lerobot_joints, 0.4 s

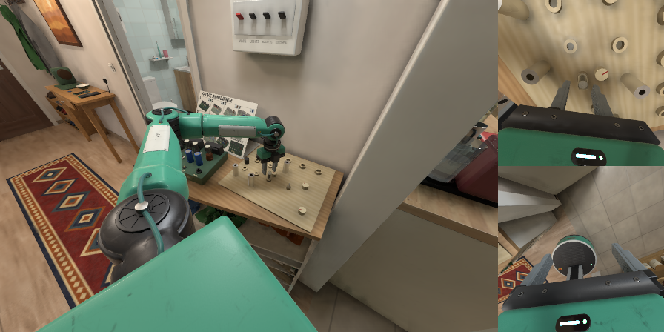R joints 84 38 -61 105 -88 115 -114, 551 -186 250, 0 0 -100, 0 -100 0, 110. L joints 86 75 -92 106 -93 84 -70, 523 453 72, 0 0 -100, 98 -21 1, 40. Torso joints 607. Base. Head 52 40. Camera 107 68 568, 47 60 -64, 79 -62 0
{"right_j1.pos": 83.7, "right_j2.pos": 38.4, "right_j3.pos": -61.1, "right_j4.pos": 105.4, "right_j5.pos": -88.3, "right_j6.pos": 115.4, "right_j7.pos": -113.9, "right_grip.pos": 100, "left_j1.pos": 85.8, "left_j2.pos": 74.6, "left_j3.pos": -91.7, "left_j4.pos": 106.4, "left_j5.pos": -92.9, "left_j6.pos": 84.3, "left_j7.pos": -70.1, "left_grip.pos": 37, "t1.pos": 607.3, "forward.pos": 0.0, "left.pos": 0.0, "turn_left.pos": 0.0, "pan.pos": 51.9, "tilt.pos": 39.9}

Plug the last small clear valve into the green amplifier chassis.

{"right_j1.pos": 83.7, "right_j2.pos": 38.4, "right_j3.pos": -61.1, "right_j4.pos": 105.5, "right_j5.pos": -88.3, "right_j6.pos": 115.4, "right_j7.pos": -113.9, "right_grip.pos": 100, "left_j1.pos": 82.8, "left_j2.pos": 74.0, "left_j3.pos": -92.8, "left_j4.pos": 105.7, "left_j5.pos": -94.8, "left_j6.pos": 80.7, "left_j7.pos": -70.0, "left_grip.pos": 37, "t1.pos": 607.3, "forward.pos": 0.0, "left.pos": 0.0, "turn_left.pos": 0.0, "pan.pos": 51.9, "tilt.pos": 39.9}
